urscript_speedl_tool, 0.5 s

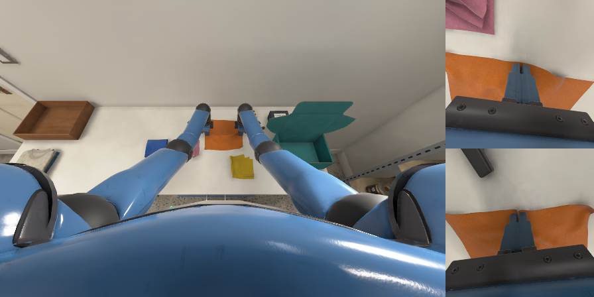R 118 829 536, 0 100 0, 0 0 -100, 2. L -103 829 537, 0 100 0, 0 0 100, 3. Base. Head 0 63. Camera 842, 0 89 46, 100 0 0

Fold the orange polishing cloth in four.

speedl(in_tool([0.000, 0.000, 0.000, 0.00, 0.00, 0.00]), a=5) # right
rq_move(255) # right
speedl(in_tool([0.001, -0.001, 0.000, 0.01, 0.00, 0.00]), a=5) # left
rq_move(255) # left
set_base([0.000, 0.000, 0.000])
set_head([0.00, 0.00])
